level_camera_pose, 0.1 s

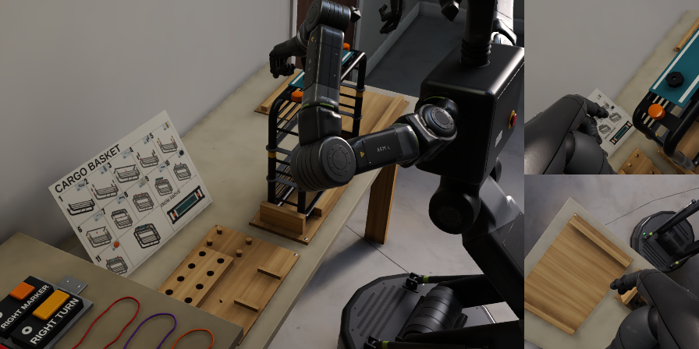R 349 788 1873, -70 61 37, 54 79 -29, 96, tips 15 -12 123, 24 104 125, 6 106 125, -10 40 66, -21 39 60. L 72 715 1300, -1 100 1, 67 1 -74, 71, tips 15 12 123, 15 -104 124, 7 -44 74, -10 -40 66, -22 -40 59. Base. Camera 1180, 0 60 80, 100 0 0
R587697718430561537554579471096t500500500i500500500m500500500r500500500l500500500 L518679575499600501567501426071t500500500i500500500m500500500r500500500l500500500 B500500500

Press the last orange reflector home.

Ri500501500 L518677566500600500567500426071t500501500i500499500m500500499
